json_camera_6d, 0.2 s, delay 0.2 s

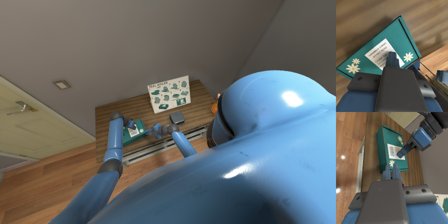R -150 146 824, -83 15 54, -34 -91 -26, 8. L -269 127 897, 23 42 88, 93 16 -32, 0. Base. Camera 908, 0 -55 -84
{"right": {"position": [-0.150, 0.146, 0.824], "rotation": [-0.451, 0.396, -0.800, -0.338, -0.905, -0.258], "gripper": 0.008}, "left": {"position": [-0.269, 0.127, 0.897], "rotation": [0.273, -0.892, 0.360, 0.935, 0.157, -0.318], "gripper": 0.000}, "base": [0.000, 0.000, 0.000]}

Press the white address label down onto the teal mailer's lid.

{"right": {"position": [-0.150, 0.145, 0.825], "rotation": [-0.452, 0.395, -0.800, -0.339, -0.905, -0.256], "gripper": 0.009}, "left": {"position": [-0.268, 0.129, 0.895], "rotation": [0.272, -0.892, 0.361, 0.935, 0.156, -0.320], "gripper": 0.000}, "base": [0.000, 0.000, 0.000]}
